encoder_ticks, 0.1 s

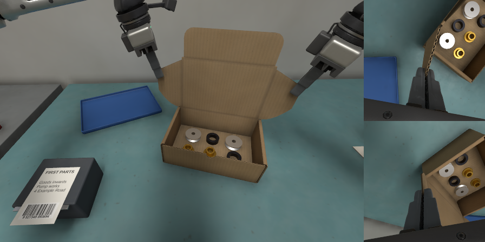R joints 105 43 -90 87 -73 86 -18, 511 -172 201, 11 26 -96, -89 46 2, 2. L joints 111 41 -99 82 113 -82 -25, 522 170 202, 10 -27 -96, -92 -40 1, 2. Torso joints 309. Base. Head 12 42. Camera 121 18 408, 73 16 -67, 21 -98 0
3248,2537,1020,3034,1215,3021,1846,2,3306,2511,923,2986,3330,1117,1761,2,309,0,0,2048,2189,2527

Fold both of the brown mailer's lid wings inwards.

3291,2541,988,3141,1168,2992,2189,0,3360,2522,882,3103,3284,1164,2103,0,307,0,0,2048,2189,2527
